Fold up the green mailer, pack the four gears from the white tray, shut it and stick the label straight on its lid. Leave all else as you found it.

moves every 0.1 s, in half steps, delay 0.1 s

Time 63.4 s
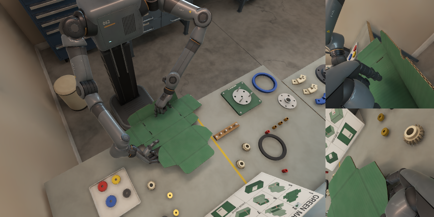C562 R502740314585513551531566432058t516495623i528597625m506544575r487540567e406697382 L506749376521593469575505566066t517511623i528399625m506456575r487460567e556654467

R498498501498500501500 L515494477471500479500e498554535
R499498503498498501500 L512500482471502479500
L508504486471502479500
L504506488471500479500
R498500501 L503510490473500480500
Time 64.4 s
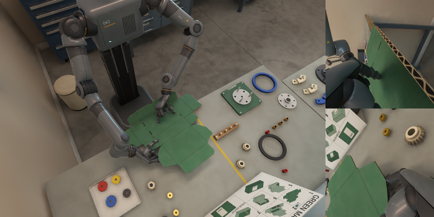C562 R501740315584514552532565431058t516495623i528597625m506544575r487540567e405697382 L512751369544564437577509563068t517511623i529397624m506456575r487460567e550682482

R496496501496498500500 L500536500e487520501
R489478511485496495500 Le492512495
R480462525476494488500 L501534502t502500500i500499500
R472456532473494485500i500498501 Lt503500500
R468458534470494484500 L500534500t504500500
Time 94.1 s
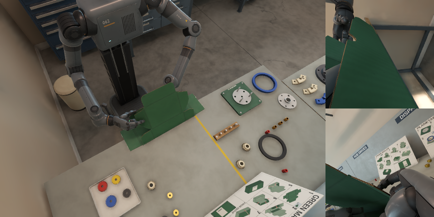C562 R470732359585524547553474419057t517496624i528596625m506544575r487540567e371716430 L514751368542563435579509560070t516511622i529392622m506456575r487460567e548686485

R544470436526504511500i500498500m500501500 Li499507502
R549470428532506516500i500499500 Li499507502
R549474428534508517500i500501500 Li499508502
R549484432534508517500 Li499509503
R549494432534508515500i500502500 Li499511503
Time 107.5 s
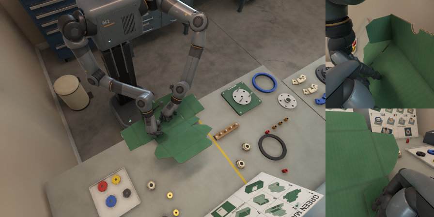C562 R503749342553584494482504402000t523544581i523547624m506544575r487541566e406716416 L513752366513596477577505564067t517510622i529398625m506456575r487460567e551653456

R504506494
R506508493i500501500
R506508493
hold
hold
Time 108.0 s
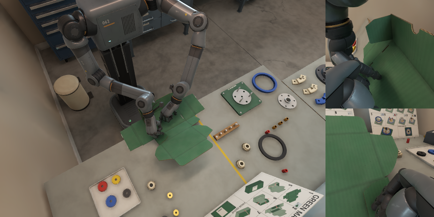C562 R504749342553584494482504402000t523544580i524547624m506544575r487541566e406716416 L513752366513596477577505564067t517510622i529398625m506456575r487460567e551653456

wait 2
Ri500502500
R503496497
R501460497e484494470
R497422497e469486441 Lt503496501
R483412500502498499500e459484443
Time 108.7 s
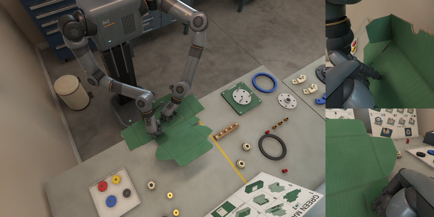C562 R503746342553584494482504402000t523544581i524547624m506544575r487541566e405716414 L513752366513596477577505564067t517510622i529398625m506456575r487460567e550653456

R468426506503494497500i500501500e455494472
R446446510502486489500
R426466513501478480500
R407480519502474478500
R399490522504472477500
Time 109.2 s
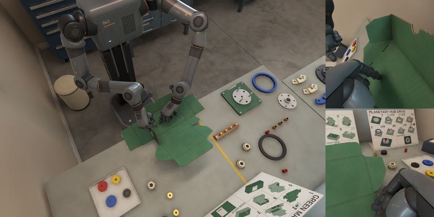C562 R492728345560580500492506401000t523544581i524547624m506544575r487541566e388715409 L513752366513596477577505564067t517510622i529398625m506456575r487460567e550653456

R399498522503472475500e360466543
R405504519503476473500e367452545
R415514520501488470500
R422526521500500466500
R427536522501508463500
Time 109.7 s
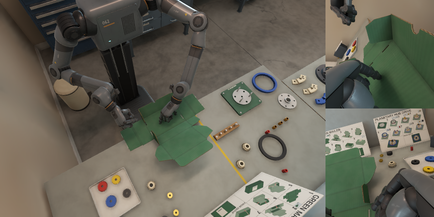C562 R466726352576563515514505401000t523544581i524547624m506544575r487541566e354706423 L513752366513596477577505564067t517510622i529398625m506456575r487460567e551653456

R433540519501508463500
R438546517501508463500
R444552515500508461500 Lt504496501
R456562515500508461500
R471574513501508463500e500502489
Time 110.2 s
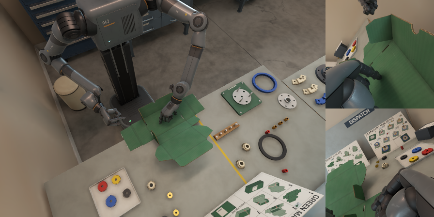C562 R447735358594533509509501400000t523544581i524547624m506544575r487541566e341697440 L513752366513596477577505564067t517510622i529398625m506456575r487460567e551653456

R485586512501508463500
R496596512501508463500
R504602509503508463500
R508598505502506465500
R517560487500504478500
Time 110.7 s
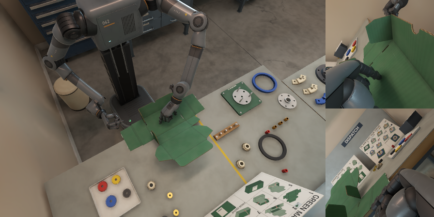C562 R443757362600499501501500400000t523544581i524547624m506544575r487541566e348704433 L513752366513596477577505564067t517510622i529398625m506456575r487460567e551653456

R524520467
R527502460
R527500458
R528498457
R527494460
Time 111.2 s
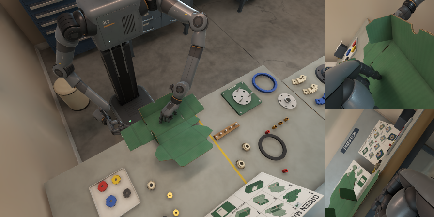C562 R448764355599489500500500400000t523544581i524547624m506544575r487541566e360710424 L513752366513596477577505564067t517510622i529398625m506456575r487460567e551653456

R520474473501500508500
R513452489501500515500
R511438500501500519500
R515436505500500523500
R520438507499500524500
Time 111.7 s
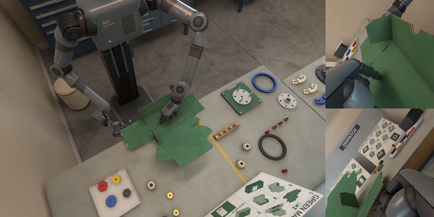C562 R452755350600498500500500400000t523544581i524547624m506544575r487541566e356708426 L513752366513596477577505564067t517510622i529398625m506456575r487460567e551653456

R526440511499500524500
R531442514500500523500
R532448516500500523500
R523468508
R508494499
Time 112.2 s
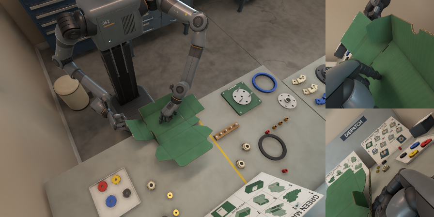C562 R458740354598520500500500400000t523544581i524547624m506544575r487541566e355708443 L513752366513596477577505564067t517510622i529398625m506456575r487460567e551653456

R486530492500498489500
R469556491501498476500
R457564499501500474500
R456556515500502477500i500502501
R458540535501500485500i500501501
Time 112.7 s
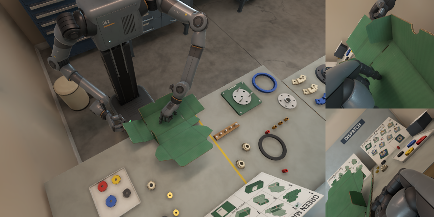C562 R452746354600509500500500400000t523544581i524547624m506544575r487541566e350705434 L513752366513596477577505563067t517510622i529398625m506456575r487460567e551653456

R460524546i500500501
R474496532499490509500i500498499
R490470508497478520500
R500456494497472525500i500499500
R503456490496472527500i500501500
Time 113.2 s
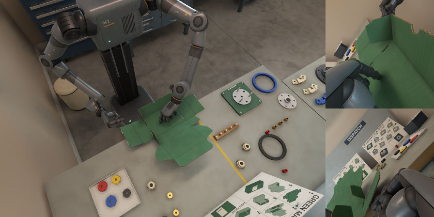C562 R444749362599508507507499400000t523544580i523547624m506544575r487541566e342698432 L513752366513596477577505564067t517510622i529398625m506456575r487460567e551653456

R505454492496474527500
R508454493495474526500i500501500
R515454490495474526500
R525456486493474526500
R533456485489476528500
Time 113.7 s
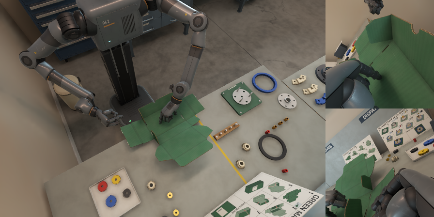C562 R444737362590532530532499405000t523544581i524548624m506544575r487541566e332681417 L513752366513596477577505563067t517510622i529398625m506456575r487460567e551653456

R541454484487478527500
R549454483487478527500
R547458484489480526500
R529474487494488517500
R512492493
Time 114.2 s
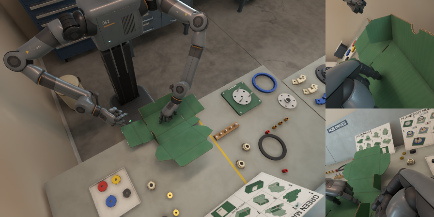C562 R454725359571556542551499414000t523544581i524548624m506544575r487541566e335663396 L513752366513596477577505563067t517510622i529398625m506456575r487460567e551653456

R503502497500498500500
R503502497
R504502494500500500500
hold
Rt500501501i500503501
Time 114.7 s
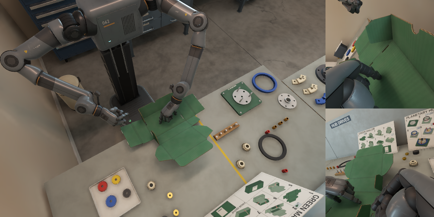C562 R455724359569559543553500415000t523544581i524548624m506544575r487541566e336660393 L513752366513596477577505563067t517510622i529398625m506456575r487460567e551653456

Rt499499515i502521505m500503509r500500504
Rt497482535i505551501m500519528r500506523
Rt494453539i507571487m500558538r498538546
Rt495427515i506559480m500580522r494575538
Rt497438495i504537479m500563504r493577515
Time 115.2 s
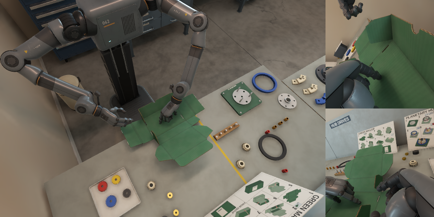C562 R455724359569559543553500415060t519516620i529606623m506579613r486559605e336661393 L513752366513596477577505563067t517510622i529398625m506456575r487460567e551653456

Rt499462485i502514488
Rt500484489i501505495m500513494r498519492
Rr499511494
Rt500497497
Rt500502500i500498502m500498502r500502500 L509528507
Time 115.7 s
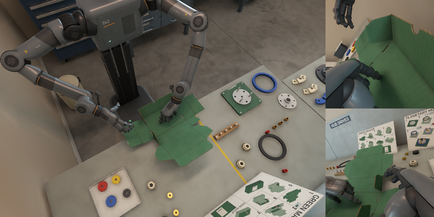C562 R455724359569559543553500415096t517464607i532629606m506631607r480628606e336661393 L513752366513596477577505563067t517510622i529398625m506456575r487460567e551653456

R512502498497498503500 L510514509
R524502495495496508500t500501500i500500501m500499501r500498501 L512494510
R530500495493494509500t500501501i500498502m500499502r500497503 L518470514i499513502
R529498497493494509500t499507504i500496502m500498501r501495504 L522448519499500496500t499502500
R526498501491494510500t500503503i500496503m500497503r500497502 L526432529494502496500t497504500i501490498
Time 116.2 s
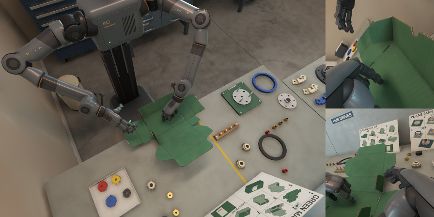C562 R460725358564564543556499417096t517466608i532627609m506629610r480627608e338661390 L516748368513596477577504563056t521507623i527411627m506456575r487460567e552650458

R525498499491492510500t500504505i500496504m500495504r500496503 L530426538492504497500t497504500i502486498
R525500499491492510500t500503505r500496503 L532428539492504497500t498502500i501488498
R526500496491494510500t500504504i499496504m500495504r500496504e523488472 L534438538494502496500i501494499
R529500497493494509500t500503502i499494504m500495504r501495504e526494473 L527454530497490503500
R528500496493494509500t500504501i499491506m500492506r501493504e527498475 L516468524501476513500
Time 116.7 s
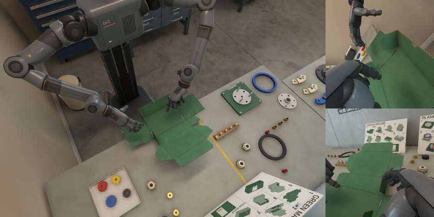C562 R466725357555572541561498421096t517474616i531622614m506622615r481621613e344659383 L525729377517594471578505562068t517511623i529397625m506456575r487460567e558635472

R527500498494494511500 L505482518502468516500
R527498498492494512500t500501501i500499501m500498501r500499501 L499490515502468516500
R527500498491494510500t500501499i500496502m500496502r500497503 L497496514503468518500
R527500498491494510500t500501500i499495503m500495503r500496503 L498496511503468518500
R527500498491492510500t500507503r501494503 L498496511502466516500
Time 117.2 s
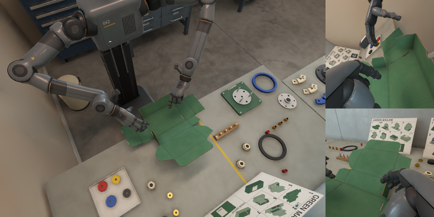C562 R474725357546580539565499424096t517478618i530613619m506615620r481614617e351659376 L526725382509597476556514581068t517511622i529396624m506456575r487460567e560634481

R527498498491492510500i500498501m500500499r501495502 L499496513502466516500
R527500498493494509500t499513504i500495501m500498500r500496502 L499496513502468516500
R527500498493494509500t500495497i500496502m500496502 L496496512502468516500
R526502501491494510500t500498499m500497503r500496501 L496496512502468516500
R526504501491492510500t500501501m500496502r500495500 L496496512502468516500e501510519
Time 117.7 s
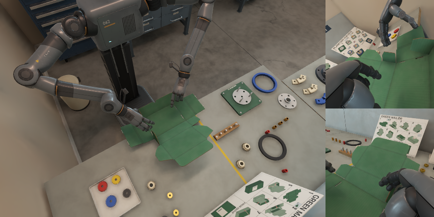C562 R481725356536586535570500429096t517484620i529607623m506609623r482608621e359659371 L525724385500598480526519595068t517511622i529396624m506456575r487460567e561636488

R525508503491492510500t500510504i500497501m500495501r500495500 L499496513502468516500e501506519
R525508503488490509500t500510504i500496502m500495501r500495500 L499494513500466517500
R524512506488490509500t500509502i499492501m500495500r500495500 L499496513502466516500
R524514506488490509500t500506501i499492501m500495500r500495500 L497496514502468516500
R522514507488490507500t500505500m500495500r500495500 L496496512503468518500
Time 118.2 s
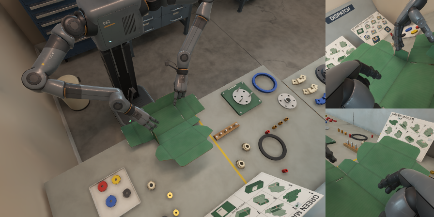C562 R487728357526592529576499435090t517494624i528599625m506603625r483599621e367661367 L524723389491598481493519598068t517511622i529396624m506456575r487460567e561639494

R522514507488492507500t500504500i500496500m500495500r500496500e531508490 L497496514503468518500
R522514507488492509500t500504500i500496500m500495500r500496500 L499494513502468516500
R523516508490490508500t499504500i500496500m500495500r500496500 L499496513502468516500
R524516508490490508500t499504500i500496500m500495500r500495500 L499496513502468516500
R524514506488490509500t500504500i500496500m500495500r500496500 L499498515502466516500
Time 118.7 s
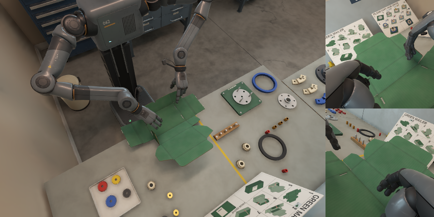C562 R493732359516596522582499442076t517501624i528592625m506595625r483593621e376664365 L524722393481596478462513591068t517511622i529396624m506456575r487460567e561641498

R522516507488490509500t500504500i500496500m500495500r500495500 L497496514502468516500e501498508
R520522507488490509500t500504500i500496500m500495500r500496500 L497496514502468516500
R516530507490492506500t500504500i500497500m500495500 L497496514502468516500
R512540504493494505500t500509500i500495500m500497500 L497496514503466518500
R507548502t500499500i500500499m500499500 L500498517503466518500
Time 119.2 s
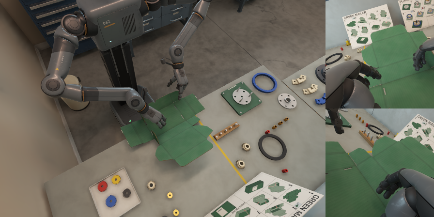C562 R498739360508599513586500449063t517507624i527586625m506587625r484587621e384667364 L523721397473592473435503576068t517511622i529396624m506456575r487460567e561642501

R503550503t500499500i500501500 L501500519502468516500t500498501i500502501
R501546502t500498500i500501500m500499500 L506506528499480515500t500501500i500499500
R500540500 L512512536495494515500
R500532500 L518518547487510511500
R501526502 L525526555482522509500t500502499i500499499
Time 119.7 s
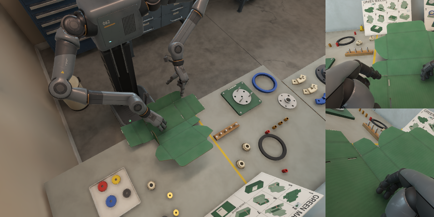C562 R499751360507599513587500450061t517508624i527586625m506586625r484586621e388674366 L524722403465587466423493563069t517511622i529396624m506456575r487460567e560642507

R499518503 L524526551484522508500
R497518503m500501501 L515520539490516506500
R497520503e504502500 L511514524493512505500
R499522503m500502502 L511514517494510502500
R497526503 L510514515495510504500
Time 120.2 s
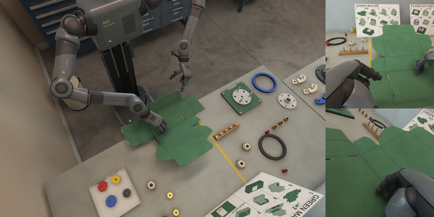C562 R499752360508599511586498450061t517507624i527586625m506585623r484586621e388676367 L529727414455581462434498575069t517513622i529399625m506456575r487460567e555641521

R497528503 L509514518495510504500
R495530504m500504502 L513514517496508501500
Rt500502500 L510510509498504501500
Rm500505503
Rm500505503
